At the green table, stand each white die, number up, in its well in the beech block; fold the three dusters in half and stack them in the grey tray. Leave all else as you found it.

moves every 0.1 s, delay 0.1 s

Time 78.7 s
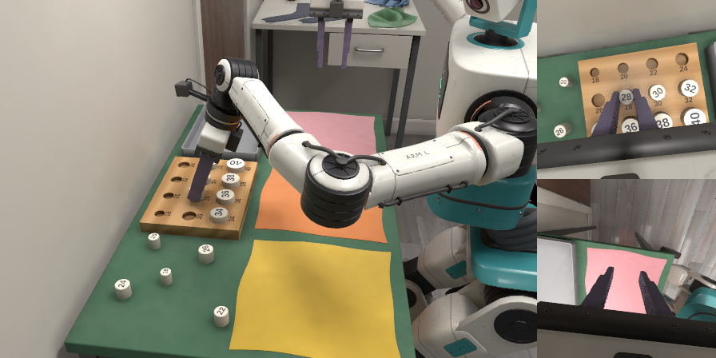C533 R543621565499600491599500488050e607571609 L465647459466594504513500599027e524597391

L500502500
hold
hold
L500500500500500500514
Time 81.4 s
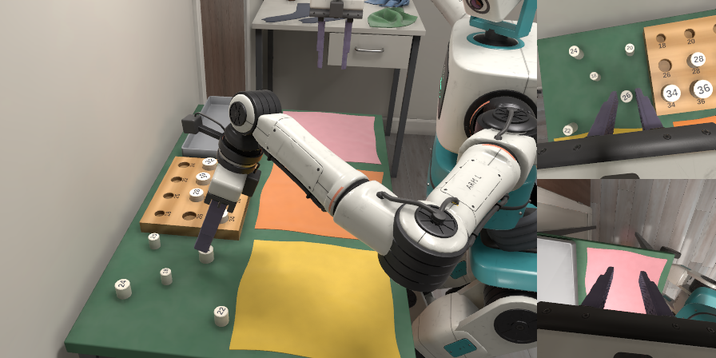C533 R543621565498600491599500488050e607571609 L474646420466594504513500599035e547598363

L500514500
L500512500
L500509500
L500506500
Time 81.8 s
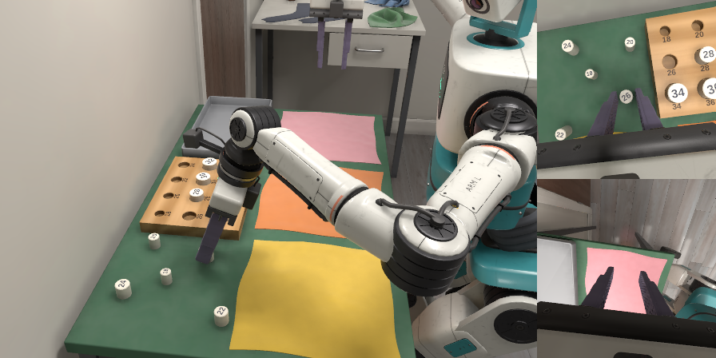C533 R543621565498600491599500488050e607571609 L474651420466594504513500599035e547599363

L500503500
hold
hold
L500500500500500500485
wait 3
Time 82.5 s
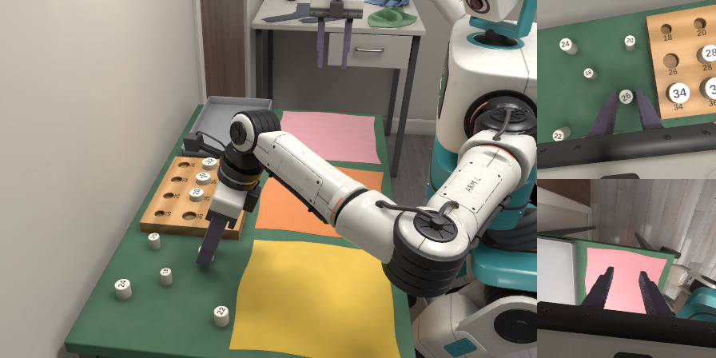C533 R543621565498600491599500488050e607571609 L474652420466594504513500599034e547599363

hold
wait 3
L500496500
L500492500
L500487500
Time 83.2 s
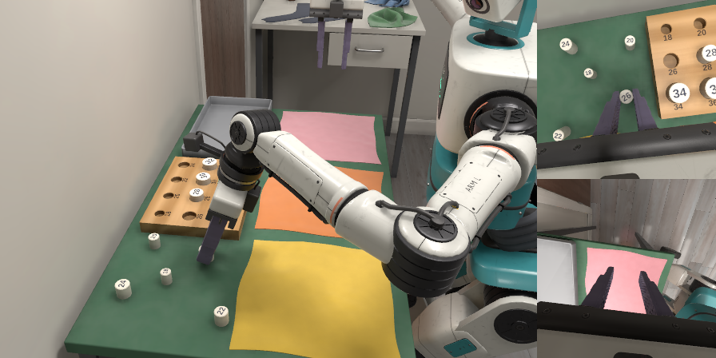C533 R543621565499600491599500488050e607571609 L474651420466594504513500599025e547599363

L500483500
L499481503
L497482506
Re500501500 L494485513e487493511
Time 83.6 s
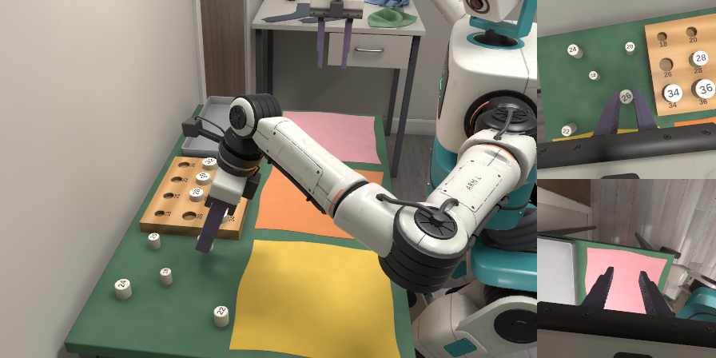C533 R543621565498600491599500488050e607571609 L473644421466594504513500599025e545598364

L491490521
L489495527
L487499530
L486500530
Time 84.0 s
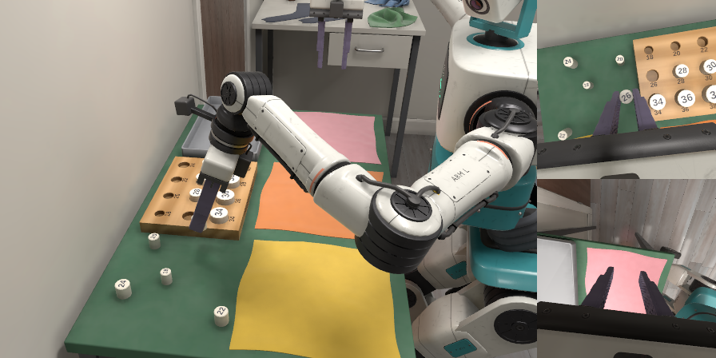C533 R543621565498600491599500488050e607571609 L469640431466594504513500599025e536596373

L487501529
L490503524
L492505518
L495508510
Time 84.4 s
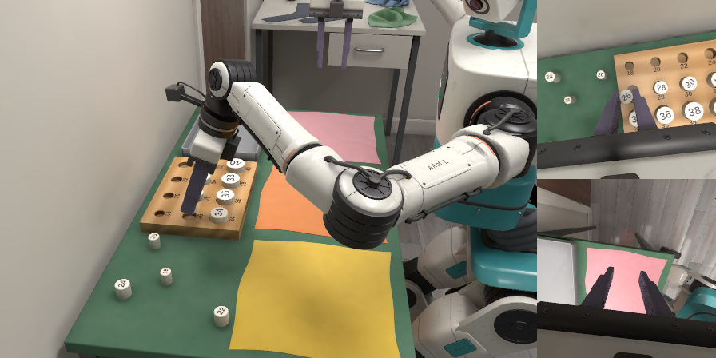C533 R543621565498600491599500488050e607571609 L464641442466594504513500599025e530596382

L499510504
L500509501
L500507500
hold
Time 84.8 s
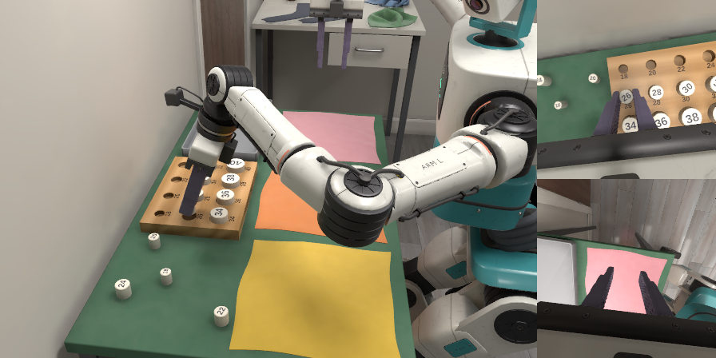C533 R543621565498600491599500488050e607571609 L463645444466594504513500599025e529597382

hold
hold
L500500499
L500502499
L500503500
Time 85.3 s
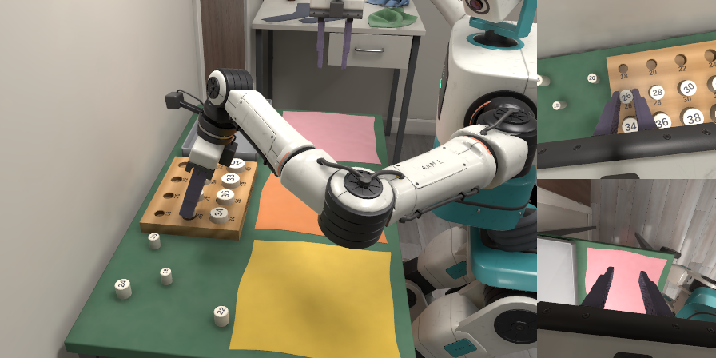C533 R543621565499600491599500488050e607571609 L463645444466594504513500599025e530598382

L500504500
L500504500
L500503500
L500502500
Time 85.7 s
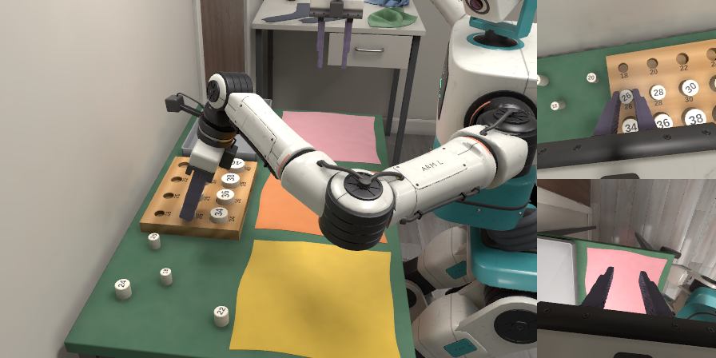C533 R543621565499600491599500488050e607571609 L463647444466594504513500599025e530598382

hold
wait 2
L500500500500500500514
L500500500500500500508
hold
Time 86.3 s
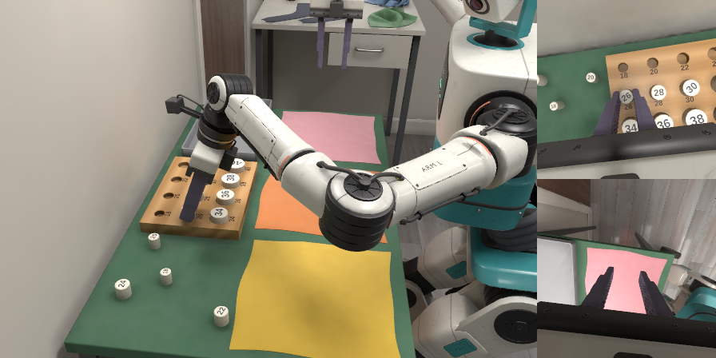C533 R543621565498600491599500488050e607571609 L463647444466594504513500599025e530598381

hold
hold
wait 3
L500496500
L500492500
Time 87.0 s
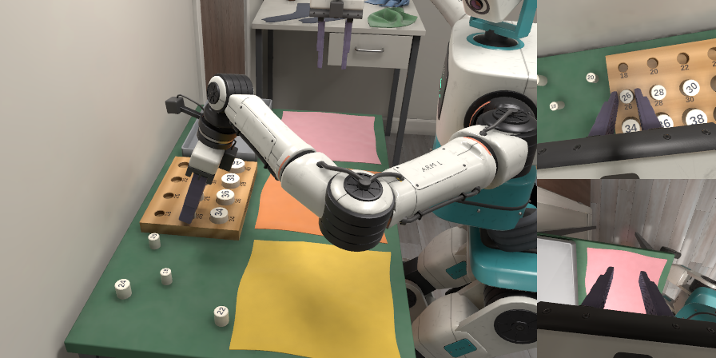C533 R543621565499600491599500488050e607571609 L463647444466594504513500599033e530598382

L499487499
L498485497
L496487491
L492490484
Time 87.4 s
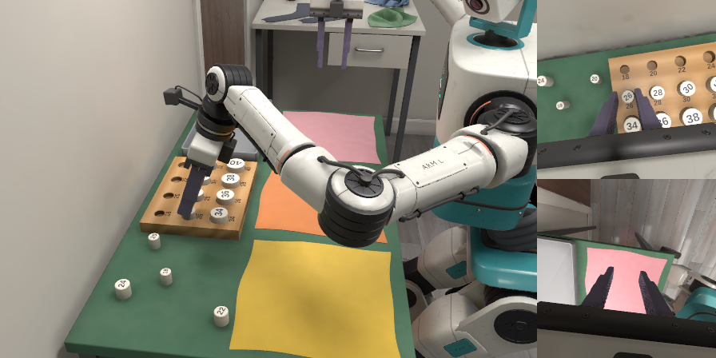C533 R543621565498600491599500488050e607571609 L463642443466594504513500599033e530596381

L488495475
L485499467
L482500462
L480500459
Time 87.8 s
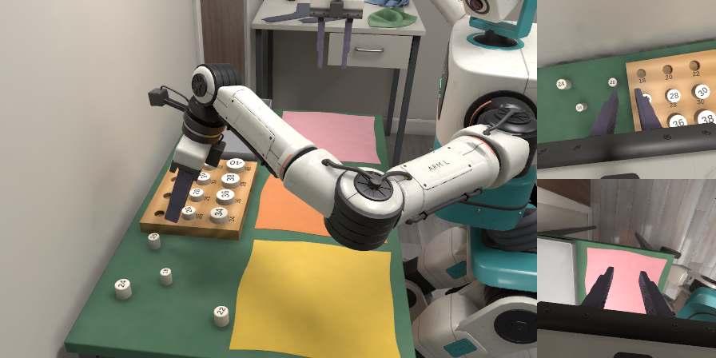C533 R543621565498600491599500488050e607571609 L457640431466594504513500599033e533596377

L480500458
L480500458e505497494
L481500460e502496497
L482501463e502498498
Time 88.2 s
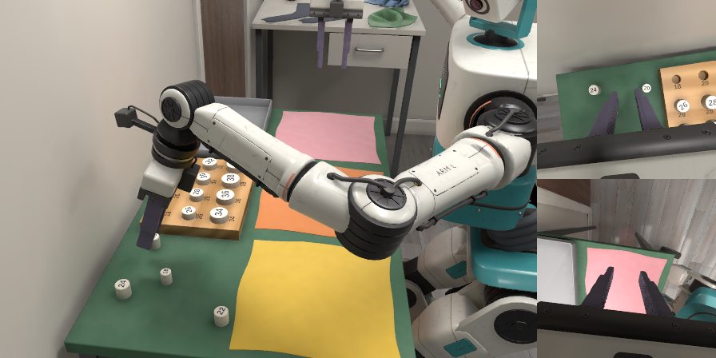C533 R543620565498600491599500488050e607571609 L448640412467594505513500599033e535595375

L485504469
L489507476
L493511486
L496513493
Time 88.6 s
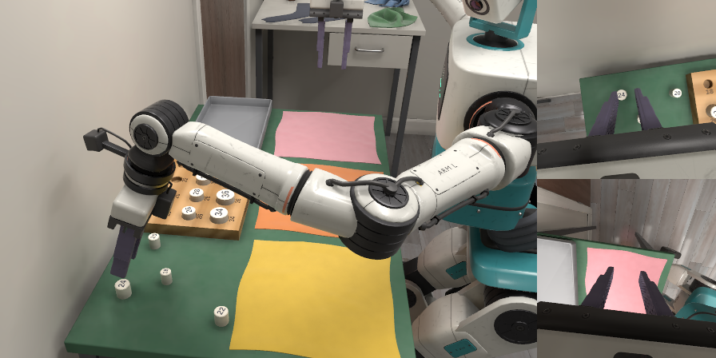C533 R543620565498600491599500488050e607571609 L442642400466594505513500599033e535596375

L498514497
L500515499
L500514500
L500512501
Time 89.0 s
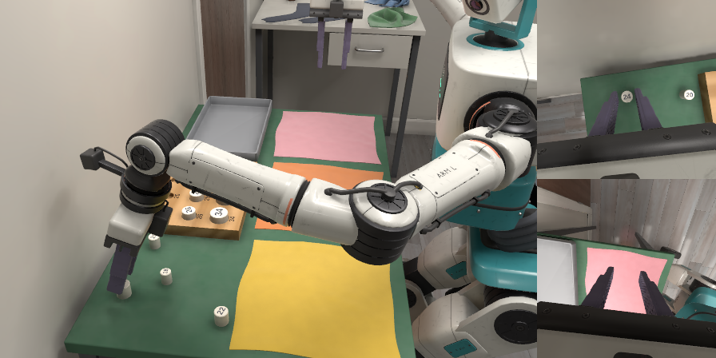C533 R543621565498600491599500488050e607571609 L442648398466594504513500599033e535598374

L500509501
L500506500
hold
hold
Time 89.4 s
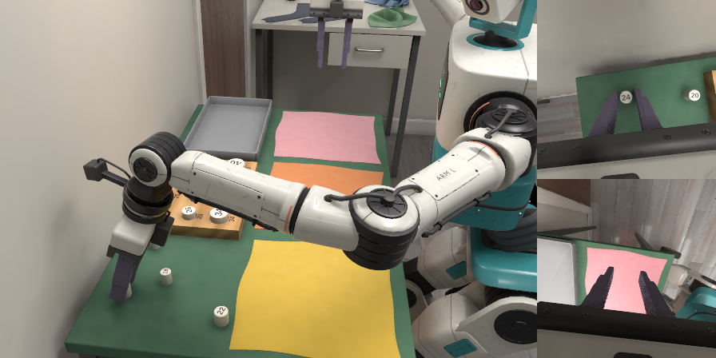C533 R543621565498600491599500488050e607571609 L442652399466594504513500599033e536599374

hold
L500500500500500500485
hold
hold
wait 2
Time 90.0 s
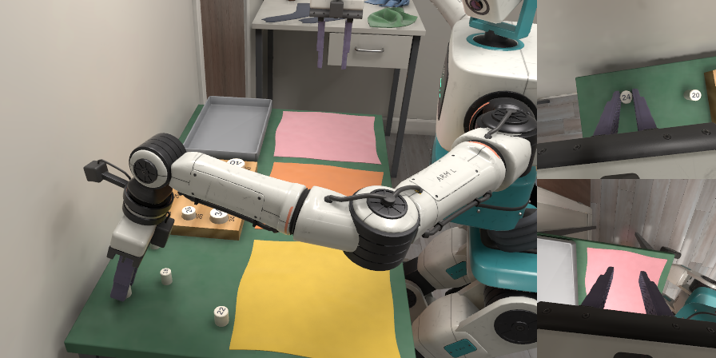C533 R543621565498600491599500488050e607571608 L442652399466594504513500599023e536599374

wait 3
L500496500
L500492500
L500487500
L500483501
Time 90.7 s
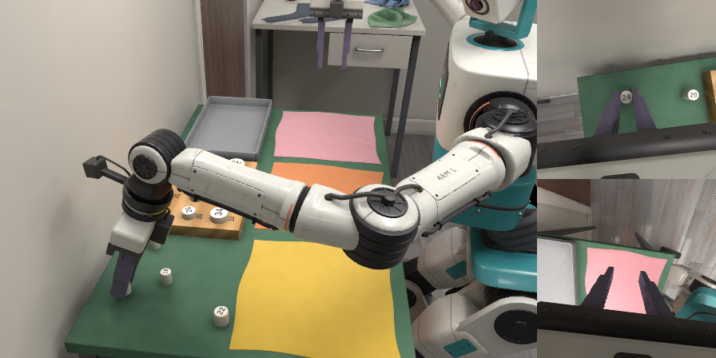C533 R543621565499600491599500488050e607571608 L442649399466594504513500599023e535598374

L500481502
L500482504
L501486509
L502491514
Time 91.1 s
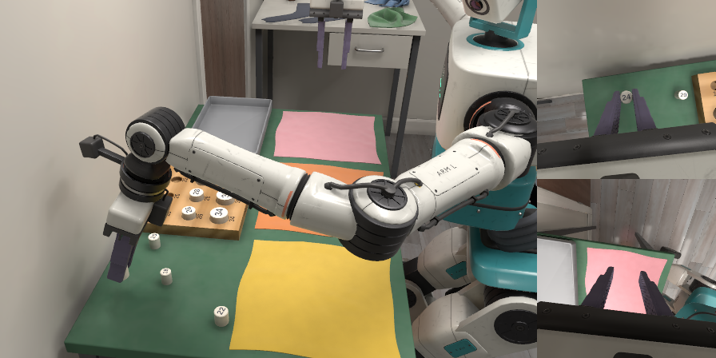C533 R543621565499600491599500488050e607571608 L442641401466594504513500599023e534596375

L503495520
L504498525
L504500531
L505501534
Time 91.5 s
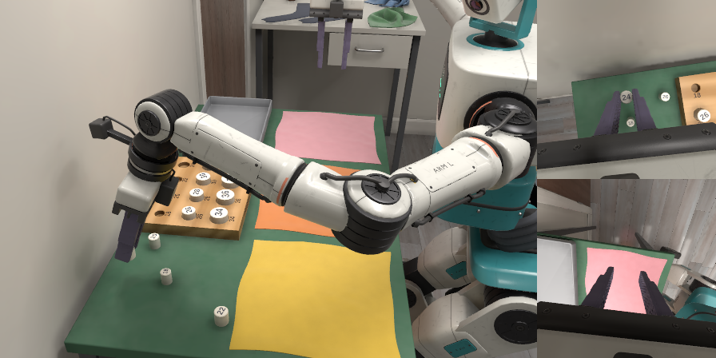C533 R543621565499600491599500488050e607571608 L443640412466594504513500599023e532595378

L505501538
L506500541
L506500544
L506500545
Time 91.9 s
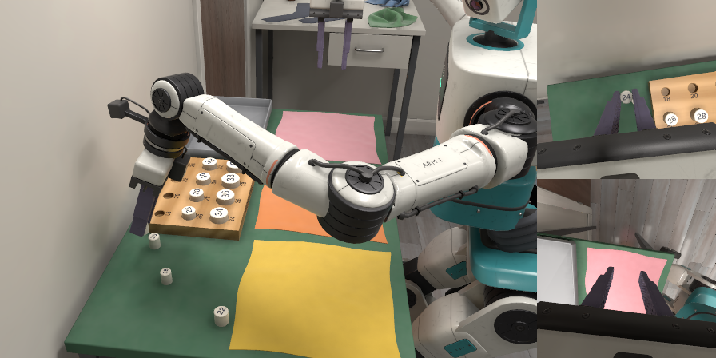C533 R543621565499600491599500488050e607571608 L446640429466594504512500599023e528596384

L507500546
L507500547e489495523
L506500548
L506500547
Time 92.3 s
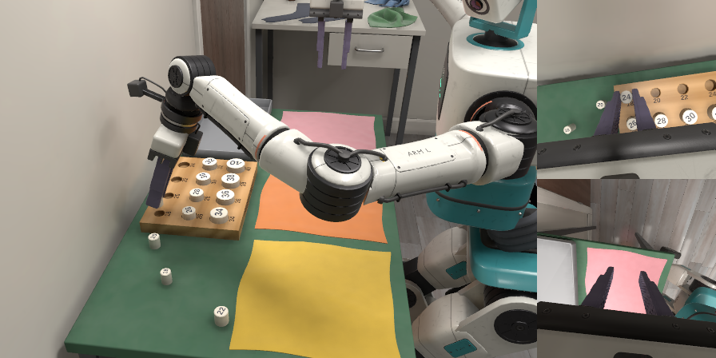C533 R543620565498600491599500488050e607571608 L449640450466594504513500599023e523594395

L506500546
L506500545
L506500542
L505500539
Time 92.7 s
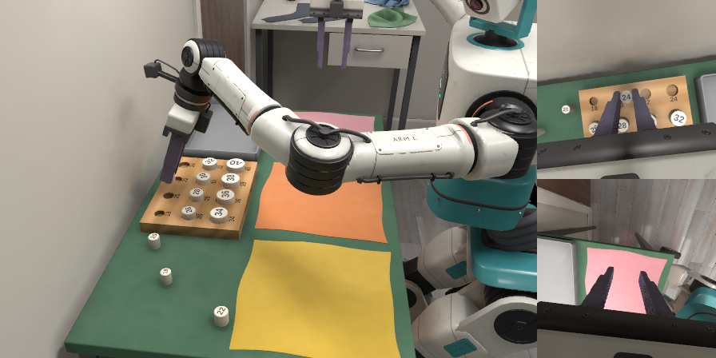C533 R543621565499600491599500488050e607571609 L451640470466594504513500599023e518593409

L505500536
L505500533
L504500528
L503500523
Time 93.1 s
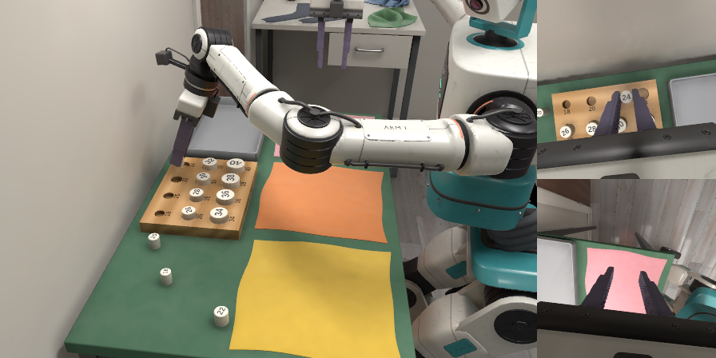C533 R543621565499600491599500488050e607571609 L453640485466594504513500599023e517592421

L502502518
L502505512
L501509506
L500511502
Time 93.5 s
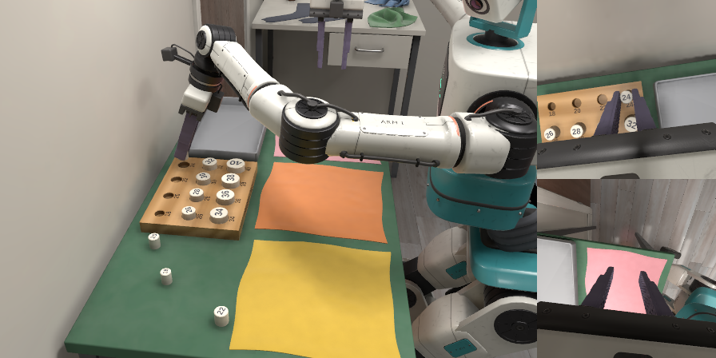C533 R543621565498600491599500488050e607571609 L454642490466594504512500599023e517593425

L500509501
L500506500
L500504500
hold
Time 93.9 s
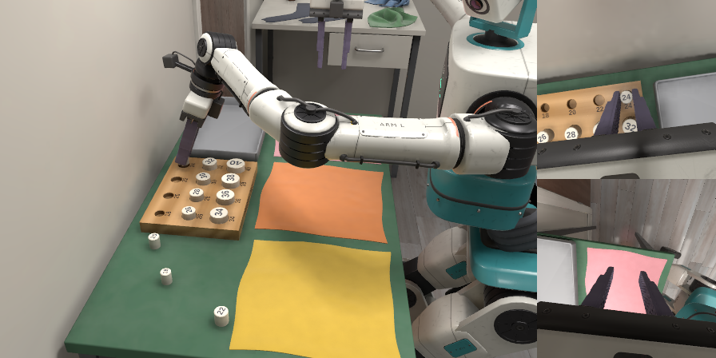C533 R543621565498600491599500488050e607571609 L454646490466594504513500599023e517595425

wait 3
L500501500
L500502500
L500503500
L500503500
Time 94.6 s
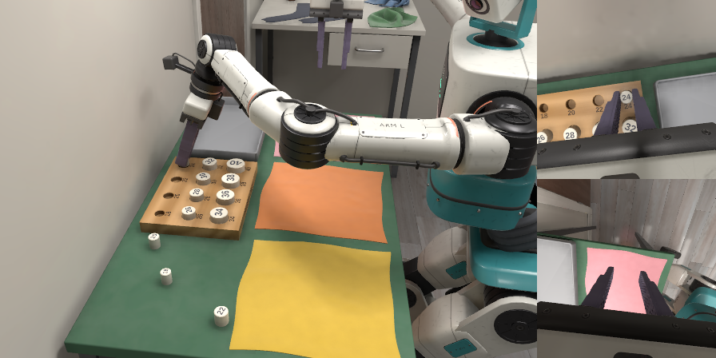C533 R543621565498600491599500488050e607571609 L454646491466594504513500599023e517595425

L500502500
L500501500
hold
hold
L500500500500500500514
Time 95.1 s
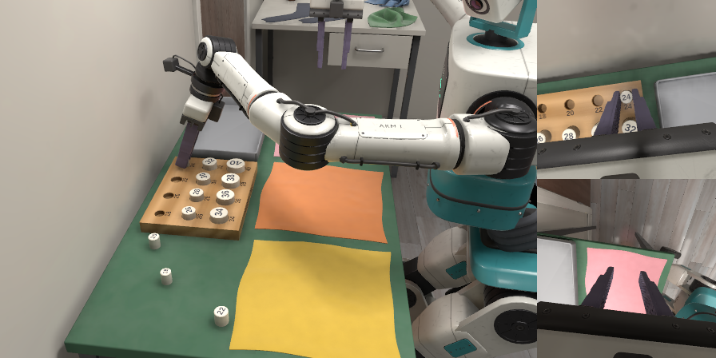C533 R543621565498600491599500488050e607571609 L454647491466594504513500599023e517595425

L500500500500500500508
hold
hold
hold
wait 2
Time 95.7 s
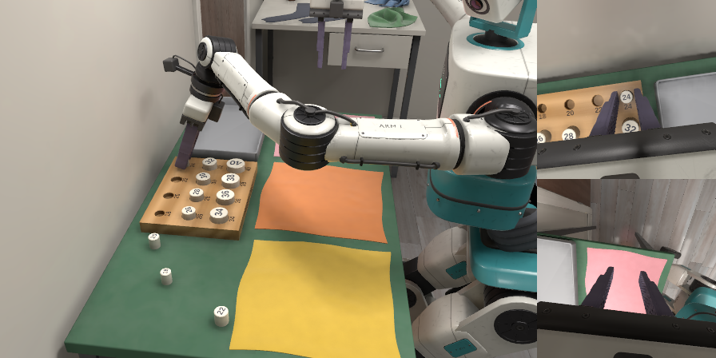C533 R543621565498600491599500488050e607571609 L454647491466594504513500599031e517595425

hold
L500497500
L500492500
L500487499
L500486498
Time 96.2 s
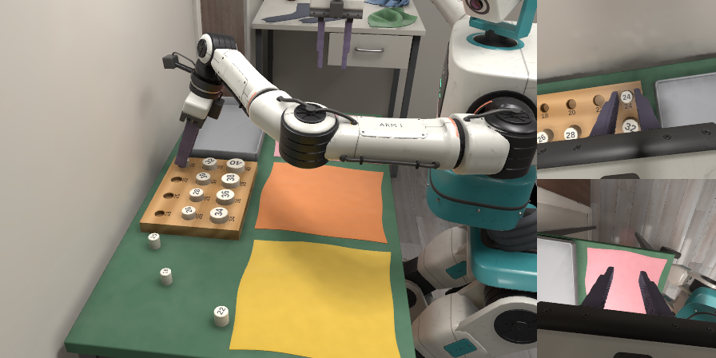C533 R543621565499600491599500488050e607571609 L454644490466594504513500599031e517594425

L501488494
L503491489
L505495482
L506498477
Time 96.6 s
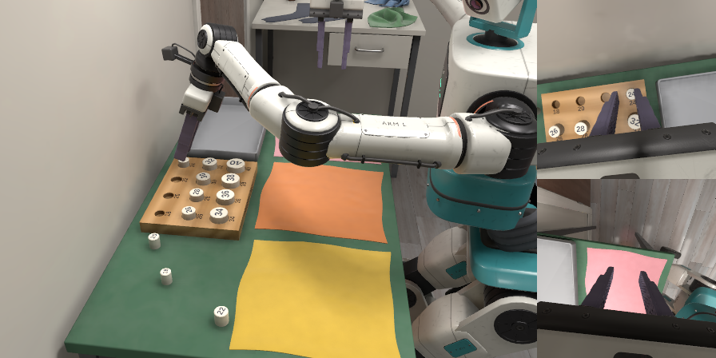C533 R543621565498600491599500488050e607571609 L455640486466594504513500599031e517592420

L508500472
L509500468
L510500463
L511500460
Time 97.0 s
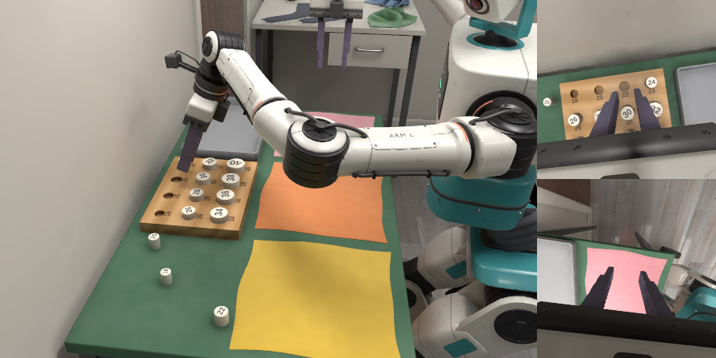C533 R543621565499600491599500488050e607571609 L459640472465594504513500599031e519594405

L512501457
L512501454
L513500452
L513500451
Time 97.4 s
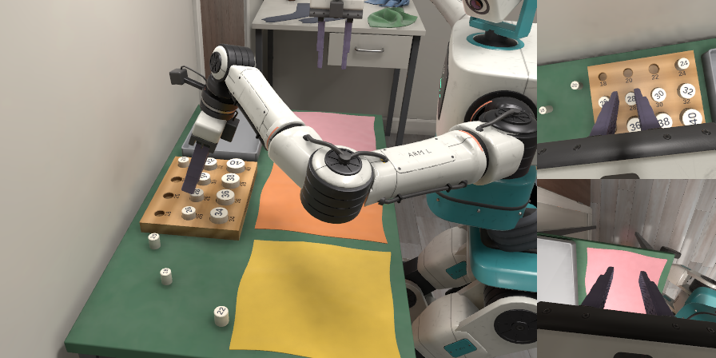C533 R543621565499600491599500488050e607571609 L465640451465594504513500599031e526595387

L513500450
L514500449
L514500449
L514500450
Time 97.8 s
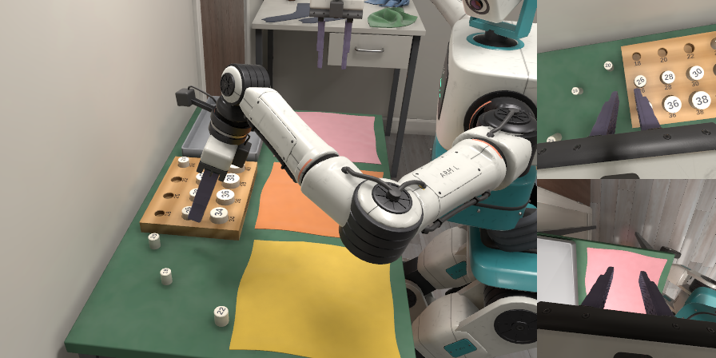C533 R543621565499600491599500488050e607571609 L471640429465594505513500599031e539597370

L513500451
L513500453
L512500455
L512500457
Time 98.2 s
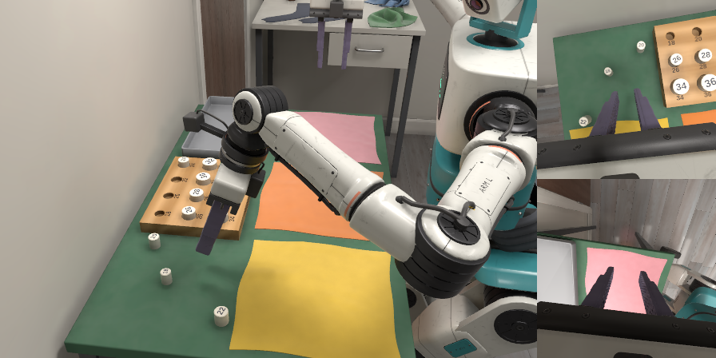C533 R543621565499600491599500488050e607571609 L477640408466594504513500599031e554597358

L510500461
L509500464
L508500468
L508501473
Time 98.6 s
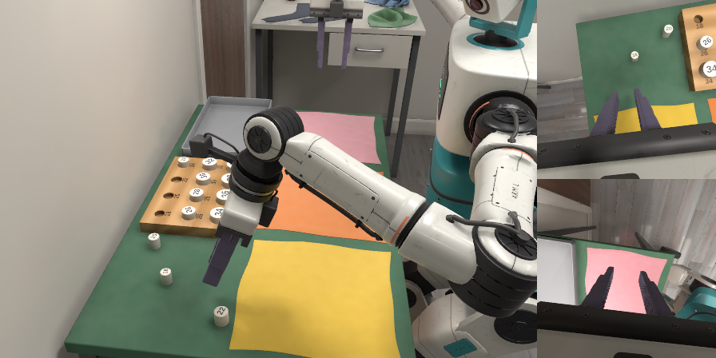C533 R543621565498600491599500488050e607571609 L481639392466594504513500599031e566596352

L506505479
L504508484
L502511490
L501513495
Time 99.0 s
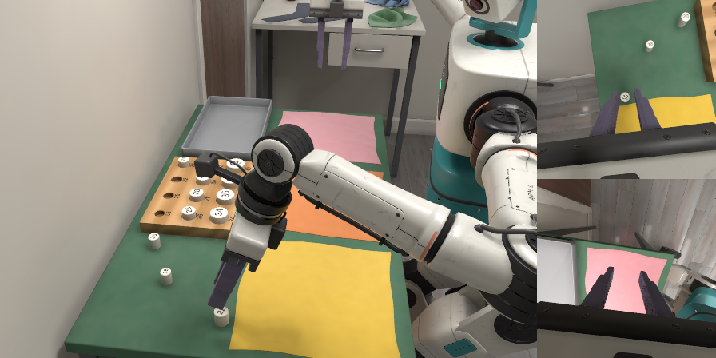C533 R543621565498600491599500488050e607571609 L483643385466594504513500599031e572596350

L501514499
L500515500
L500514500
L500512500
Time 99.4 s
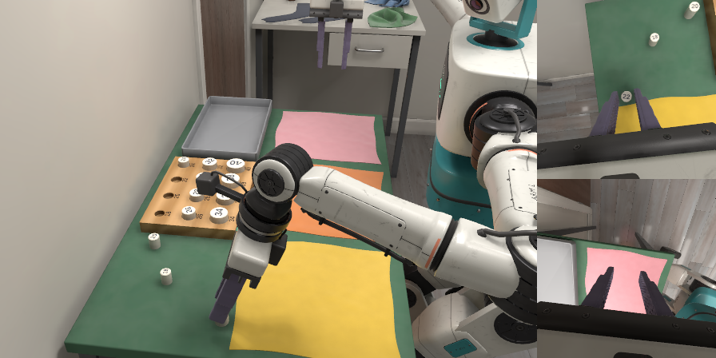C533 R543621565498600491599500488050e607571609 L483649384466594504513500599031e573596350

L500509500
L500506500
L500503500
hold
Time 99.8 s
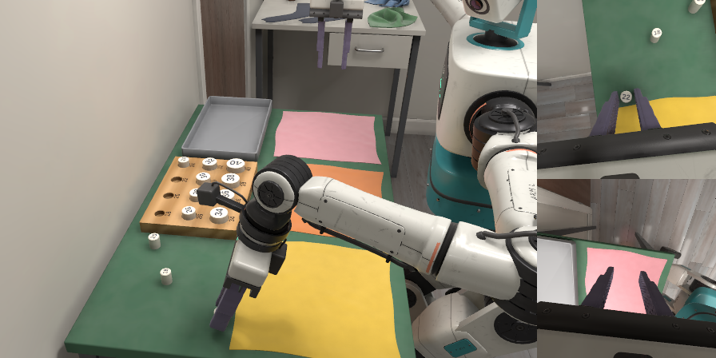C533 R543621565498600491599500488050e607571609 L483652384466594504513500599031e574596350

hold
L500500500500500500485
hold
hold
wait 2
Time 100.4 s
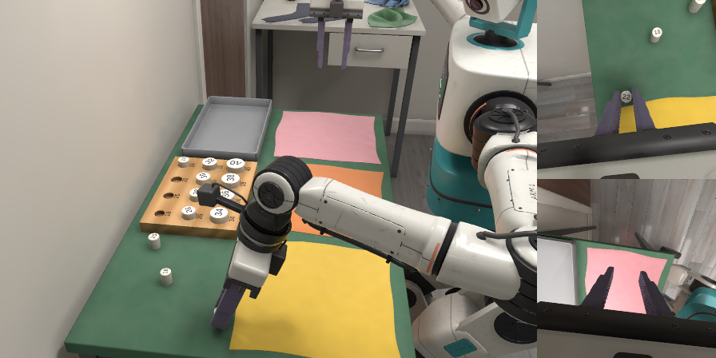C533 R543621565498600491599500488050e607571609 L483652384466594504513500599021e574596350

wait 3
L500496501
L500491501
L500487500
L500484500
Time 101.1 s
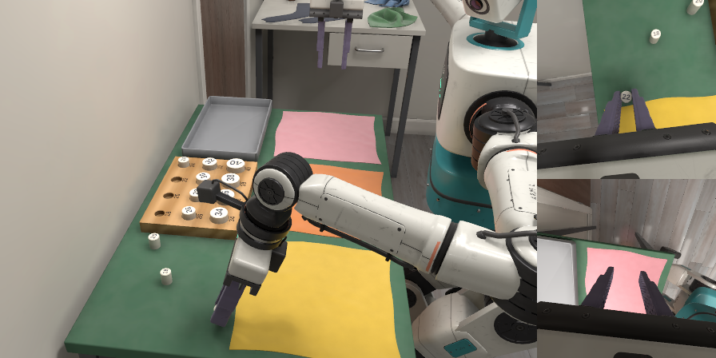C533 R543621565499600491599500488050e607571609 L483649385466594504513500599021e573596350

L500482501
L499482503
L497485509
L495490515
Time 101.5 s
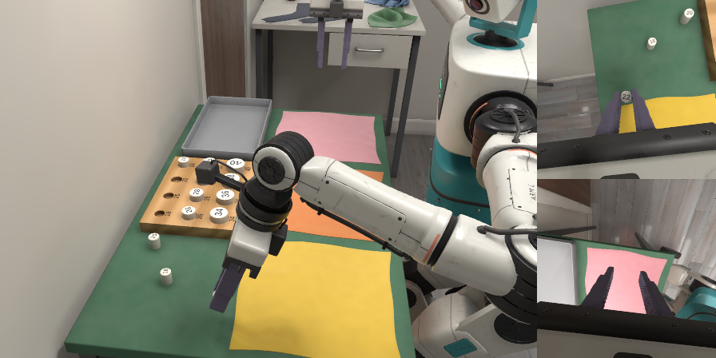C533 R543621565498600491599500488050e607571609 L483642386466594504513500599021e570596351

L493495520
L491499525
L489500530
Re500500500 L489500534e474499512
